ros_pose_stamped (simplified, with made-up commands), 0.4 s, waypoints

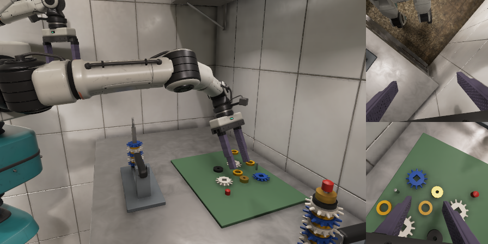R 494 -588 908, -18 -38 -91, -91 42 0, 67. L 427 107 1200, 0 0 -100, 0 100 0, 128. Base. Camera -247 -697 1272, 88 38 -29, 39 -92 -1
right_pose: {position: {x: 0.4940, y: -0.5880, z: 0.9084}, orientation: {x: 0.525, y: -0.824, z: 0.114, w: 0.182}}
right_gripper: {position: 0.0671}
left_pose: {position: {x: 0.4274, y: 0.1069, z: 1.2000}, orientation: {x: -0.001, y: 1.000, z: 0.000, w: 0.001}}
left_gripper: {position: 0.1280}
base: {forward: 0.0000, left: 0.0000, turn_left: 0.000}

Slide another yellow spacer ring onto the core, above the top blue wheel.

right_pose: {position: {x: 0.4946, y: -0.5873, z: 0.8775}, orientation: {x: 0.525, y: -0.823, z: 0.116, w: 0.180}}
right_gripper: {position: 0.0441}
left_pose: {position: {x: 0.4273, y: 0.1069, z: 1.2000}, orientation: {x: -0.001, y: 1.000, z: 0.000, w: 0.000}}
